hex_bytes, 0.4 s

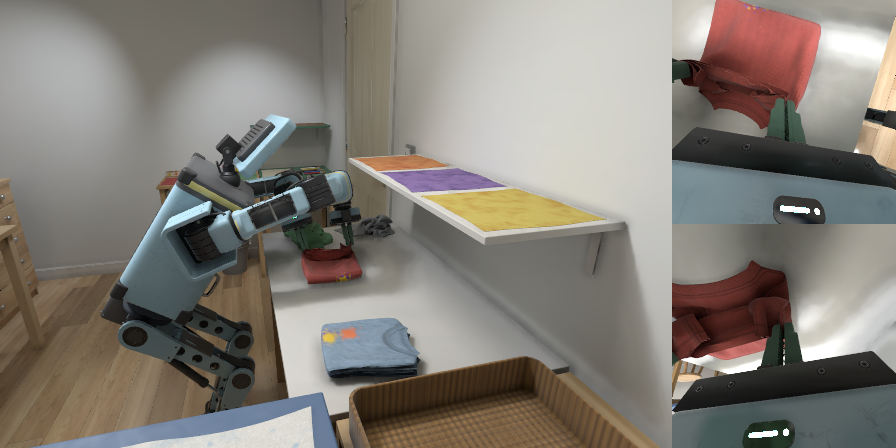R 43 518 1294, 18 88 -43, 97 -9 22, 4. L -120 521 1272, 33 86 -40, -93 23 -28, 2. Base. Camera 598, 0 33 95, 100 1 0

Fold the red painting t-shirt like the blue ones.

9427FD8D681B69F7D5F196BE8208CC7EC95279EFFF800800800
